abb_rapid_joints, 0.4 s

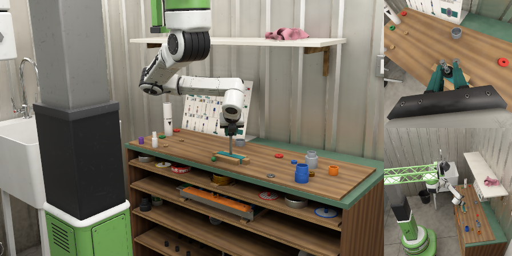R joints -75 67 117 135 -11 -101 76, 690 114 139, 54 47 -69, 66 -75 1, 25. Torso joints 528. Base. Camera -636 -907 607, 70 66 -26, 68 -74 -3
MoveAbsJ [-74.6,67.4,117.1,135.0,-10.8,-101.2,76.4], vmax, fine, tool0;
g_MoveTo 24.9;
Set_torso [527.5];
Set_base [0.0,0.0,0.0];

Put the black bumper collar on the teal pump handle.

MoveAbsJ [-74.8,64.2,122.6,129.3,-5.3,-96.7,74.9], vmax, fine, tool0;
g_MoveTo 0.0;
Set_torso [528.5];
Set_base [0.0,0.1,0.0];
